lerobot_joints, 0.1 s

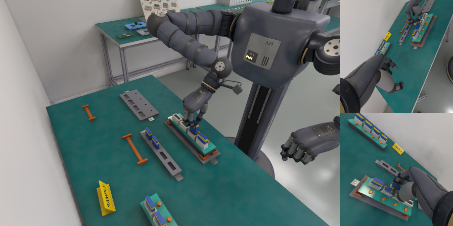R joints 97 19 -106 120 52 -89 115, 464 -12 111, 4 1 -100, 99 -15 3, 5, tips 15 36 124, 23 56 125, 7 57 125, -10 43 56, -22 42 51. L joints 48 93 -43 126 100 -57 -9, 410 317 183, -1 1 -100, -74 67 2, 27, tips 15 -18 124, 15 -76 125, 7 -43 74, -10 -40 66, -21 -39 59. Torso joints 649. Base. Camera 919 356 646, -51 -57 -64, -75 66 1
{"right_j1.pos": 96.8, "right_j2.pos": 18.6, "right_j3.pos": -105.6, "right_j4.pos": 120.0, "right_j5.pos": 52.3, "right_j6.pos": -89.3, "right_j7.pos": 114.6, "right_grip.pos": 6, "right_thumb_x.pos": 15.4, "right_thumb_y.pos": 36.3, "right_thumb_z.pos": 123.6, "right_index_x.pos": 23.4, "right_index_y.pos": 56.5, "right_index_z.pos": 125.3, "right_middle_x.pos": 6.5, "right_middle_y.pos": 56.9, "right_middle_z.pos": 124.7, "right_ring_x.pos": -10.4, "right_ring_y.pos": 42.7, "right_ring_z.pos": 56.1, "right_little_x.pos": -21.8, "right_little_y.pos": 41.5, "right_little_z.pos": 51.1, "left_j1.pos": 47.7, "left_j2.pos": 92.7, "left_j3.pos": -42.7, "left_j4.pos": 126.4, "left_j5.pos": 99.8, "left_j6.pos": -57.2, "left_j7.pos": -9.3, "left_grip.pos": 28, "left_thumb_x.pos": 15.2, "left_thumb_y.pos": -17.7, "left_thumb_z.pos": 124.1, "left_index_x.pos": 15.1, "left_index_y.pos": -75.8, "left_index_z.pos": 125.4, "left_middle_x.pos": 6.7, "left_middle_y.pos": -43.5, "left_middle_z.pos": 73.8, "left_ring_x.pos": -10.1, "left_ring_y.pos": -40.1, "left_ring_z.pos": 66.0, "left_little_x.pos": -21.1, "left_little_y.pos": -39.1, "left_little_z.pos": 59.4, "t1.pos": 649.2, "forward.pos": 0.0, "left.pos": 0.0, "turn_left.pos": 0.0}

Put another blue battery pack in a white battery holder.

{"right_j1.pos": 96.4, "right_j2.pos": 18.5, "right_j3.pos": -106.0, "right_j4.pos": 119.9, "right_j5.pos": 51.7, "right_j6.pos": -89.2, "right_j7.pos": 114.8, "right_grip.pos": 0, "right_thumb_x.pos": 18.1, "right_thumb_y.pos": 58.7, "right_thumb_z.pos": 114.0, "right_index_x.pos": 21.5, "right_index_y.pos": 43.5, "right_index_z.pos": 120.1, "right_middle_x.pos": 5.5, "right_middle_y.pos": 45.1, "right_middle_z.pos": 118.9, "right_ring_x.pos": -10.2, "right_ring_y.pos": 42.6, "right_ring_z.pos": 56.1, "right_little_x.pos": -21.4, "right_little_y.pos": 41.5, "right_little_z.pos": 51.0, "left_j1.pos": 47.7, "left_j2.pos": 92.7, "left_j3.pos": -42.7, "left_j4.pos": 126.4, "left_j5.pos": 99.8, "left_j6.pos": -57.2, "left_j7.pos": -9.3, "left_grip.pos": 28, "left_thumb_x.pos": 15.3, "left_thumb_y.pos": -17.5, "left_thumb_z.pos": 124.1, "left_index_x.pos": 15.1, "left_index_y.pos": -75.7, "left_index_z.pos": 125.4, "left_middle_x.pos": 6.6, "left_middle_y.pos": -43.5, "left_middle_z.pos": 73.9, "left_ring_x.pos": -10.2, "left_ring_y.pos": -40.0, "left_ring_z.pos": 65.9, "left_little_x.pos": -21.6, "left_little_y.pos": -38.8, "left_little_z.pos": 59.7, "t1.pos": 649.3, "forward.pos": 0.1, "left.pos": 0.0, "turn_left.pos": 0.0}
